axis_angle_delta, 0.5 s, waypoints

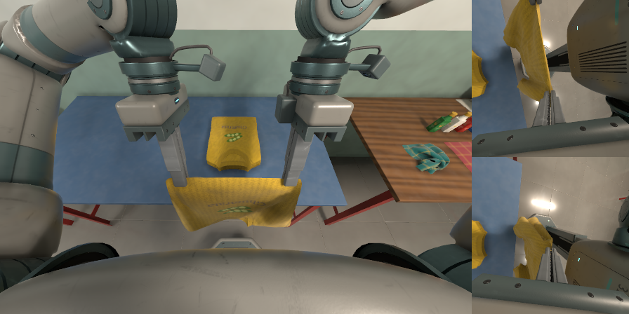R 267 -108 433, -38 0 -93, -93 0 38, 2. L 267 110 434, -38 0 -93, -93 -1 38, 4. Base. Head 0 56. Camera 127 0 720, 56 0 -83, 0 -100 0

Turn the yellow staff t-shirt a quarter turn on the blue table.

right position: 0.0 0.0 0.0; rotation: -0.77 0.00 -0.64 0.1; gripper: 0.0
left position: 0.0 0.0 0.0; rotation: -0.21 0.12 -0.97 0.1; gripper: 0.1
base: 0.0 0.0 0.0
head: 0.1 0.0
